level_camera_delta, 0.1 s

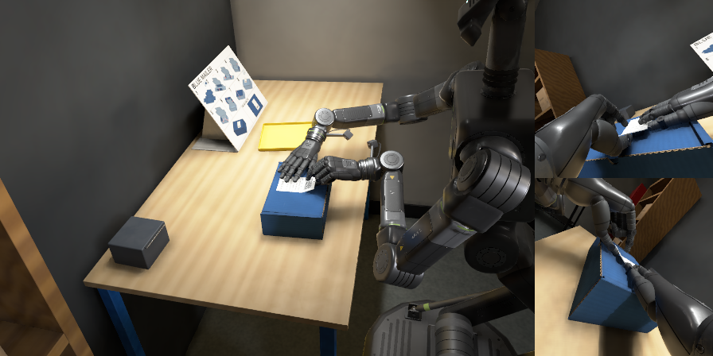R 46 826 1154, -23 90 -37, -46 -44 -77, 30, tips 54 104 75, 27 144 96, 4 154 101, -18 146 96, -40 123 85. L 69 749 1057, -76 64 14, 66 74 15, 5, tips 14 -32 124, 16 -61 126, 6 -43 69, -10 -41 62, -21 -39 57. Base. Camera 1649, -5 57 82, 100 9 0

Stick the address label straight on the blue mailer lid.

R502507501503500497496t501500500i500498503m499494506r501496504l500499501 L500500501500500500503t501503501i500501500m500500502r500500502l500500502 B500500500
